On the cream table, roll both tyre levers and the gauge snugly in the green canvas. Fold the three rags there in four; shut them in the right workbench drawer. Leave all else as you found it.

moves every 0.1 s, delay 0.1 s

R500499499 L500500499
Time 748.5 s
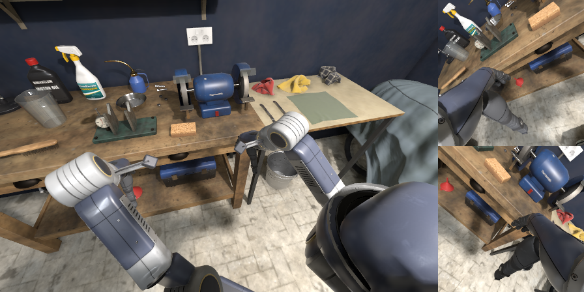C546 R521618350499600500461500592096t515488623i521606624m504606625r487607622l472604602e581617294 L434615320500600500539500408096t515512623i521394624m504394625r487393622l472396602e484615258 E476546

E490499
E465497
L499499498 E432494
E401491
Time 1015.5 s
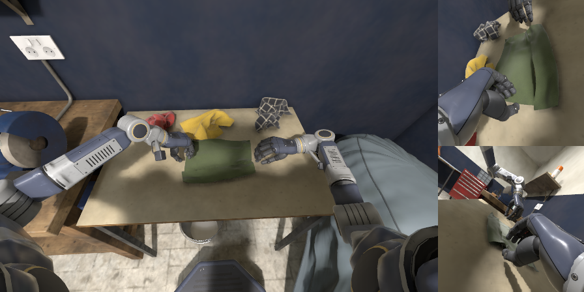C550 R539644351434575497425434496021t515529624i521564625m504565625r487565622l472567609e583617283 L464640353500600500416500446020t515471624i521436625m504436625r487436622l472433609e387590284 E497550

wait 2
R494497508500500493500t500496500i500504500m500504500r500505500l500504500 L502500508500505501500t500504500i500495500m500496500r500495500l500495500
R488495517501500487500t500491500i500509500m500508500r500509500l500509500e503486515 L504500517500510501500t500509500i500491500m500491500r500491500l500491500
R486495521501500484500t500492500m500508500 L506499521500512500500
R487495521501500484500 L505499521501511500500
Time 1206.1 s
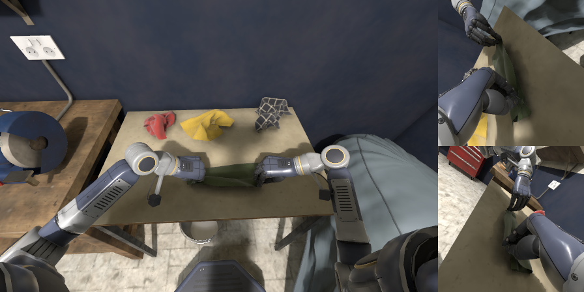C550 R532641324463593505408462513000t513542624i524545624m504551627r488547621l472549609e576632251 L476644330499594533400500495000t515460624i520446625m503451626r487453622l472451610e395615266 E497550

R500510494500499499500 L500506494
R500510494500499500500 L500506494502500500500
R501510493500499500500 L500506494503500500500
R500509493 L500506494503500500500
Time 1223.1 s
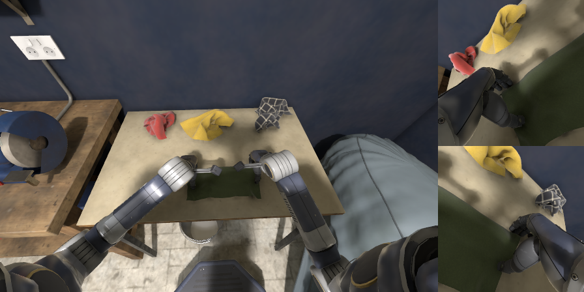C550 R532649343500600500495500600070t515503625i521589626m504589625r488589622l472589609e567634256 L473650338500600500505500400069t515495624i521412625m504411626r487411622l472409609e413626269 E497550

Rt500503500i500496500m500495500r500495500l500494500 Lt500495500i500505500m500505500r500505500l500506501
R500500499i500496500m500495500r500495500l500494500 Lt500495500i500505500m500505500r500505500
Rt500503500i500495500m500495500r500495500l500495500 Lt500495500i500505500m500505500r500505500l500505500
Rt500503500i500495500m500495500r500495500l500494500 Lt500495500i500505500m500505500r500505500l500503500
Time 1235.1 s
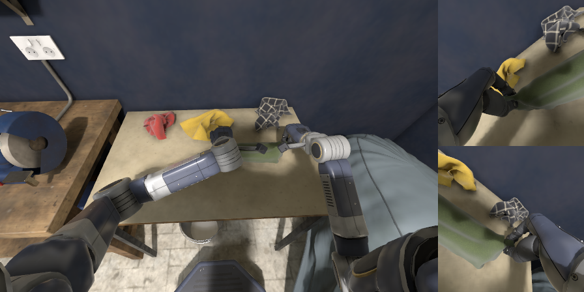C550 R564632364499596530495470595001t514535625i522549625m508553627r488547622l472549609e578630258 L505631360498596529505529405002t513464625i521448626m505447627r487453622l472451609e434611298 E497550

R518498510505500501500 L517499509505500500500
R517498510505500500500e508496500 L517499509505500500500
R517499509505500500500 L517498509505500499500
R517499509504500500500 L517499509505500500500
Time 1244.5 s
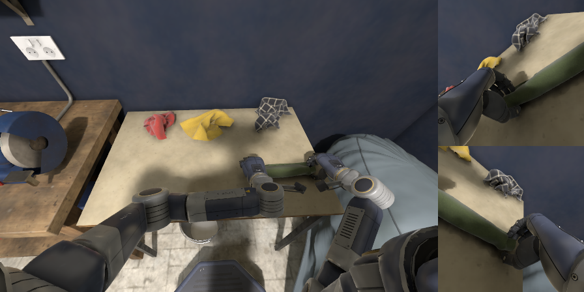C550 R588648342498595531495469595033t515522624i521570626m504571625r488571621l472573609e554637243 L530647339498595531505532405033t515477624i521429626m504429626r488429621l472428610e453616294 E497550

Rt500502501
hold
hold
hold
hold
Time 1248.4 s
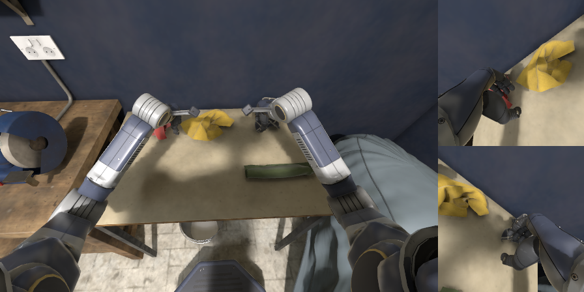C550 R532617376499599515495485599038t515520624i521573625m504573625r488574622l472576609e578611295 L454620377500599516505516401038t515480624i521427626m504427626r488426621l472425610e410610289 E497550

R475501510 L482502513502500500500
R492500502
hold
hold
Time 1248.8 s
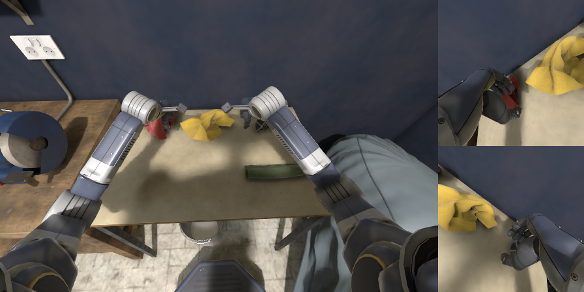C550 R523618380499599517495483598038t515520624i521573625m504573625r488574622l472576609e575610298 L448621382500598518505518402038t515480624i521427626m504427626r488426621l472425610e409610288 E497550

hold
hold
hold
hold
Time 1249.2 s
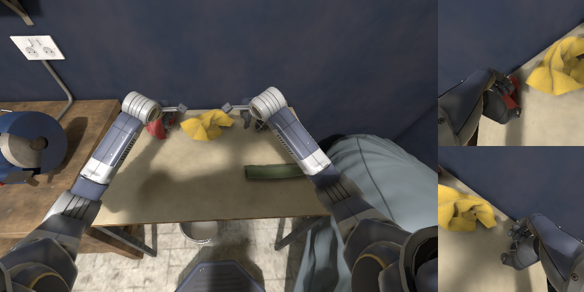C550 R523618380499599517495483598038t515520624i521573625m504573625r488574622l472576609e575610298 L448621382499598518505518402038t515480624i521427626m504427626r488426621l472425610e409610288 E497550

R501499499 L501499498
R502500499 L502499498
hold
hold
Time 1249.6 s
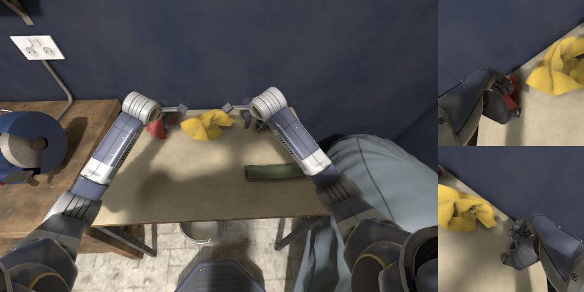C550 R524618380499599517495483598038t515520624i521573625m504573625r488574622l472576609e575610297 L448621382499598518505518402038t515480624i521427626m504427626r488426621l472425610e409610288 E497550

L500499499
R500499499
R495502502499497499500t500505500i500496500m500495500r500495500l500495500 L501501505499503501500t500497500i500503500m500501500r500502500l500501500
R485508509498491499500 L504506515497509501500t500492499i500505499m500503499
R478512513496486499500i500496500 L506510523496512501500t500497500i500502500m500501500
R477512514496485498500t500503500i500499500m500499500 L506511525495513501500t500501500m500501500
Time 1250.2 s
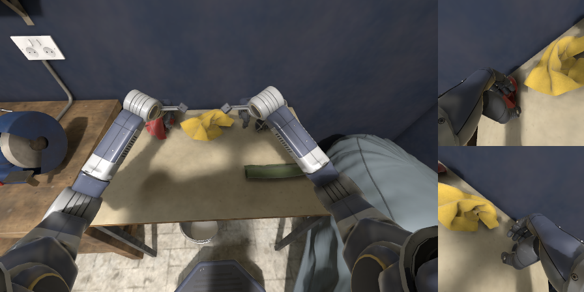C550 R519621383498599515486485598030t515524624i521570625m504569625r488570621l472571609e573608301 L449623386500599515496515401031t515475624i521430625m504429625r488428621l472425610e410606293 E497550

R477512514496485498500t501510498i500496499m500498499 L506510524495514501500
R477512513496485499500t500502500i500499500m500499500 L506509523496514501500
R477512513496485499500t501507499i500496500m500497500 L506509523497514500500
R477512513497485499500t500495501i500501501m500501501 L506510524496514500500
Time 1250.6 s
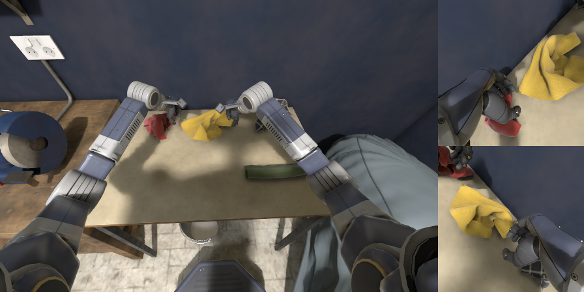C550 R509627389499600507463493593023t515530623i521567625m504567625r488569621l472571609e567603307 L452628397500600507475507403034t515478624i521429626m504429625r488428621l472426610e415599300 E497550

R477512513497485499500 L506510525496513501500
R477512513496485499500 L506509524497513501500
R481514511497489499500 L506512519498510501500
R489518506499495500500 L504517511499505500500
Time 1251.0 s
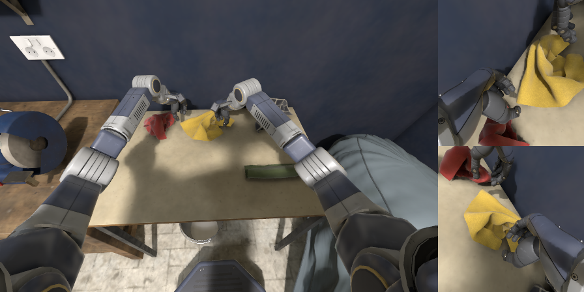C550 R498633396500600500443500582027t515526624i521568625m504568626r488569621l472571609e558596312 L455633408500600500456500410034t515478624i521429626m504429625r488428621l472426610e426588310 E497550

R495521502 L503521506
R497523501501500500500 L502522505
R498519501 L502519503
R499509500 L501509500
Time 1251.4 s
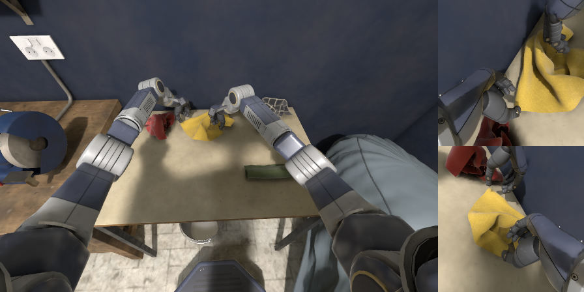C550 R497642397500600500441500581027t515526624i521568625m504568626r488569621l472571609e554598312 L456642411500600499454499411034t515478624i521429626m504429625r488428621l472426610e434585312 E497550

hold
hold
hold
R501499499
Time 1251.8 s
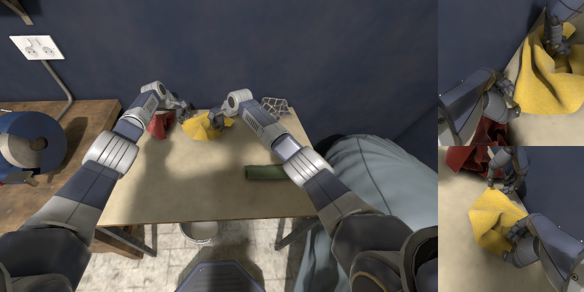C550 R497643398500600501442500581027t515526624i521568625m504568626r488569621l472571609e554599311 L456643412500600500454500411034t515478624i521429626m504429625r488428621l472426610e435585312 E497550

hold
hold
hold
L500498495
hold
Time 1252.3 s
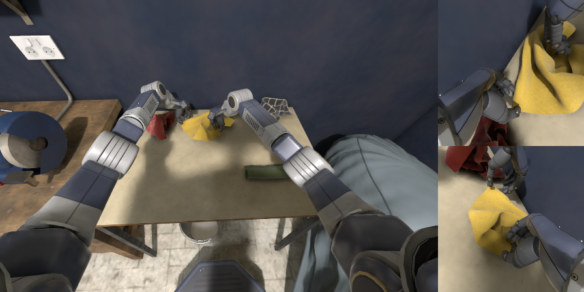C550 R497643398500600501442500581027t515526624i521568625m504568626r488569621l472571609e554599311 L456643411500600500455500411034t515478624i521429626m504429625r488428621l472426610e434585312 E497550

hold
hold
hold
R500504498 L501503497
R500508498e499499501 L501507497
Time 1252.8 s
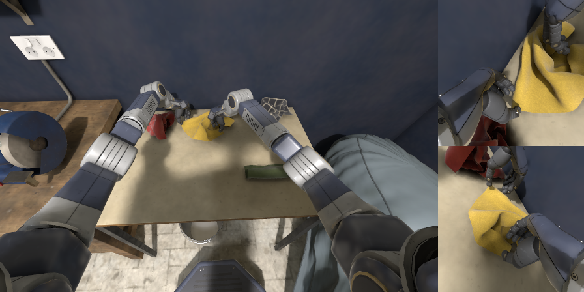C550 R497644398500600501442500581027t515526624i521568625m504568626r488569621l472571609e554599311 L456644411500600500455500411034t515478624i521429626m504429625r488428621l472426610e434586312 E497550

R501510498 L501509498
R502509498 L501508498
R501509497 L502508497
R500508498 L502508496
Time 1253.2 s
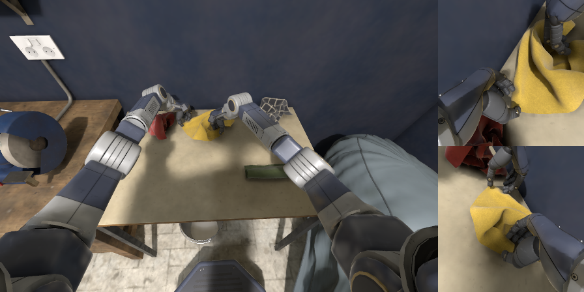C550 R497648397500600501442500581027t515526624i521568625m504568626r488569621l472571609e554600311 L457648411500600499454500411034t515478624i521429626m504429625r488428621l472426610e437585313 E497550

R500505498 L501504496
hold
hold
Li500499500
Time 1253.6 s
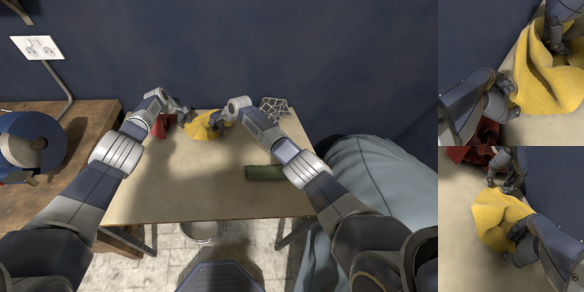C550 R497650397500600501442499581027t515526624i521568625m504568626r488569621l472571609e554600311 L457650411500600500454500411034t515478624i521429626m504429625r488428621l472426610e438585313 E497550

Rt500504500i500496500m500495500r500496500l501496500 Lt500497500i500505500m500504500r500504500l500503500
Ri500495500m500494500r500495500l500495500 L500500496t500496500i500506500m500505500
Rt500504500i500495500r500495500l500495500 L500501496m500505500r500505500l500504500
Rt500504500i500495500m500494500r500495500l500496500 L499501496500500501500t500496501i500506500m500505500r500505500l500505500
Ri500495500m500494500r500495500l500496500 Lt500497500i500506500m500505500l500505500
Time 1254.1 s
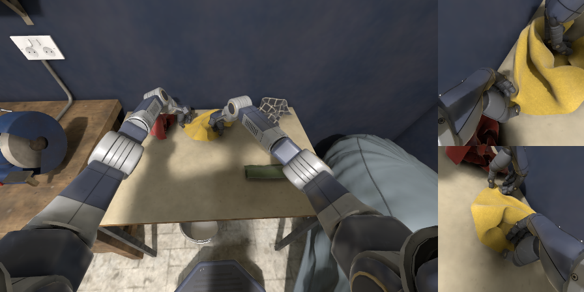C550 R497649397500600501442499581018t515530624i521563626m504562626r488563622l472565609e554600311 L457649411500600500454500411025t515474624i521434626m504435625r488434621l472430610e437585313 E497550

Rt500504500i500494500m500494500r500495500l500496500 L499502496t500496500i500507500m500505500r500505500l500506499
Rt500504500i500494499m500494499r500495500l500496500 Lt500495500i500507500m500505500r500505500l500506499
Rt500505500i500493499m500494499r500495500l500496500 Lt500495500i500507499m500505500l500506500
Rt499505500i500494500m500494500r500495500l500496500 Lt500495500i500508499m500505500r500505500l500505500
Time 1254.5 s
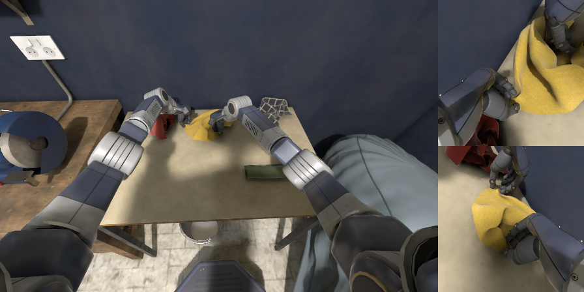C550 R497650397500600501442499581006t515534625i521556625m504554625r488556622l472559609e554600311 L457649411500600500454500411013t515469625i521442626m504442626r488440621l472438609e437585313 E497550

Rt500505500i500495500m500495500r500495500l500496500 L499502496t500494500i500508500m500506500r500505500l501505500
Rt500506500i500494500m500494500r500495500l501496500 Lt500494500m500506500r500505500l501505500
Rt500507499i500493499m500493499r500495500l501496500 Lt500493500i500508499m500506500r500505500l500505500
Rt500505499i500493498m500497498r500495500l500496500 Lt500493499i500507498m500506499r500505500l500505500
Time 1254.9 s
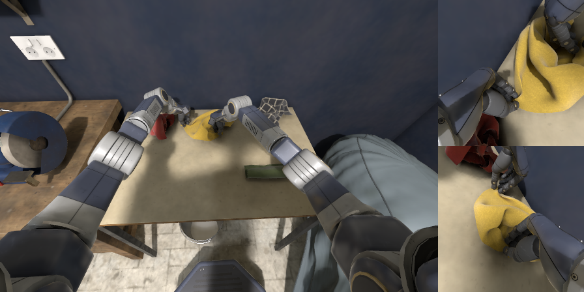C550 R497649398500600501442499581002t515535626i521552626m504552627r488551622l473555609e554600311 L457649411500600500454500411003t515465625i521448626m504447626r488445622l473444609e438585313 E497550

Rt500510497i499495498m500495497r500496500l500494500 Lt500492499m500507499r500505500l500505500
Rt501515496i499495498m501494497 Li500501500m500502499r500506500l500506500
Rt501517495i499493498m501492497 Lt501491497i500503499m500503498
Rt501517495 Lt501486496i499506498m501504498
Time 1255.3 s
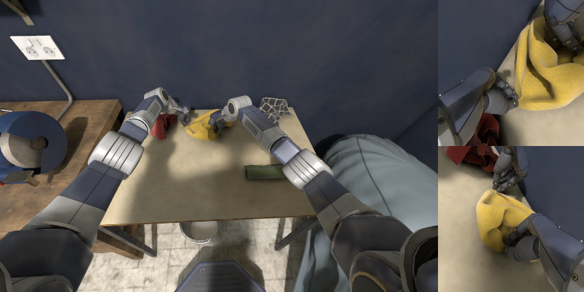C550 R497649398500600501442499581000t515536626i521550626m504552627r488547622l472549609e554600311 L457649411499600500454500411000t515462625i521452625m504449626r487452622l472450609e438585313 E497550

R500503499 Lt501485495i499507497m501505498
Lt501488496
R501502498
hold
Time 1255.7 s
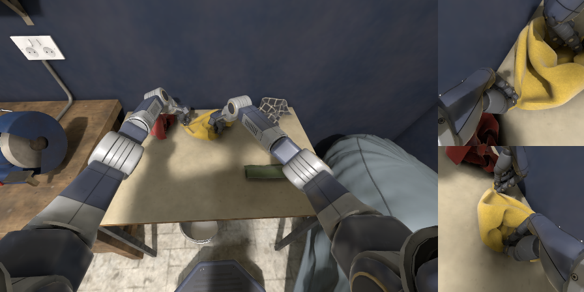C550 R497649398500600501442499581000t515535626i521549625m504552627r488547622l472549609e554600311 L457650411500600500454500411000t513457624i521451625m504452625r488453622l472451609e438585313 E497550

L499502497
hold
hold
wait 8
L499503496
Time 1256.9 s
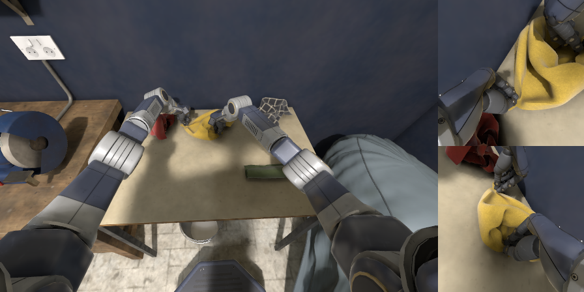C550 R497649398500600501442499581000t515535626i521549625m504552627r488547622l472549609e554600311 L457650411500600500454500411000t514457624i521451625m504452625r488453622l472451609e438585313 E497550

R500503499
hold
L499502497
hold
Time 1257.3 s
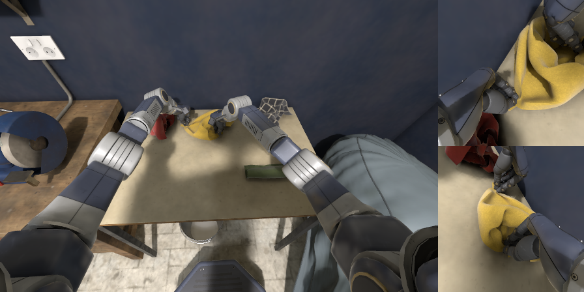C550 R497649398500600501442499581000t515535626i521549625m504552627r488547622l472549609e554600311 L457650411500600500454500411000t513458624i521451625m504451625r488453622l472451609e437585313 E497550

hold
R502494496499500500500t501520493i499493497m501492496 L498494495t503488495i499509496
R502485493t502526490i499490496m501490495 L498485493t504481492i498512495m500505497
R502480492t502527489i499489495 L498479492500500499500t504480492i498513495m500506497
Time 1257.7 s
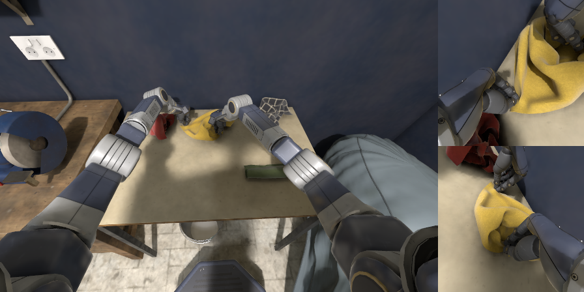C550 R497647396500600500442500581000t515536626i521548625m504550626r488547622l473549609e555600310 L456647410499600500454499411000t513456623i521451625m504451626r488453622l472451609e433588311 E497550

R502478492 L498476490t504481492
R503476491502502502500 L498475487503497499500
R503474490505505503500 L497474484506495498500
R504473489507507504500 L496473481507494497500t503497499i500502499m501500499r500498500l500499500
